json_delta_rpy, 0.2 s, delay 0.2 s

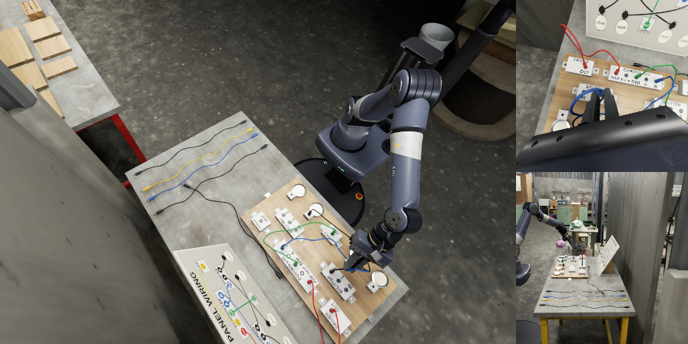R 509 386 180, 53 6 -85, 42 -88 21, 11. Base. Camera 841 326 1008, -32 -39 -87, -80 60 3

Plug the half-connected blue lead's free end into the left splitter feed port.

{"arm": {"position": {"x": 7.6, "y": 11.6, "z": -38.4}, "rotation": {"roll": 3.6, "pitch": -0.2, "yaw": -3.6}, "grip": 0.00}}
